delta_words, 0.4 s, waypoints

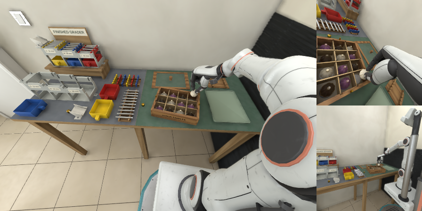R 227 485 528, -4 100 8, -52 -9 85, 0, tips 21 53 176, 23 79 178, 9 63 90, -14 60 80, -31 59 72. Base. Camera 614, 0 77 64, 100 0 0

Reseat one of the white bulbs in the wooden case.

R down 2 tipaway 0 open 1t501511496i501489496m500501499r499502499l501500500
